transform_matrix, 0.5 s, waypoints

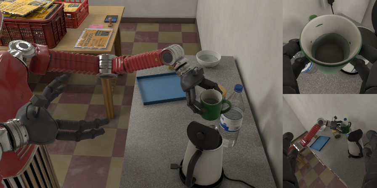R 390 -198 578, 58 79 -20, 72 -61 -33, 126, tips 18 -74 147, 18 74 147, -18 74 147, -18 -74 147. L 756 155 291, 62 -50 -60, -71 -69 -15, 67, tips 19 42 146, 18 -41 146, -18 -40 146, -18 41 146. Camera 575 -693 1011, -7 78 -62, 100 7 -2
right matrix: 0.379 0.720 0.581 0.390 -0.046 -0.613 0.789 -0.198 0.924 -0.326 -0.199 0.578; gripper: 0.126; thumb: 0.018 -0.074 0.147; index: 0.018 0.074 0.147; middle: -0.018 0.074 0.147; ring: -0.018 -0.074 0.147
left matrix: 0.341 -0.706 0.621 0.756 -0.516 -0.692 -0.504 0.155 0.786 -0.149 -0.600 0.291; gripper: 0.067; thumb: 0.019 0.042 0.146; index: 0.018 -0.041 0.146; middle: -0.018 -0.040 0.146; ring: -0.018 0.041 0.146

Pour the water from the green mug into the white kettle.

right matrix: 0.378 0.721 0.581 0.389 -0.045 -0.612 0.789 -0.198 0.925 -0.325 -0.199 0.578
left matrix: 0.303 -0.711 0.635 0.769 -0.576 -0.667 -0.473 0.139 0.760 -0.222 -0.611 0.296; gripper: 0.052; thumb: 0.018 -0.003 0.130; index: 0.018 0.023 0.112; middle: -0.018 0.023 0.112; ring: -0.018 -0.023 0.111
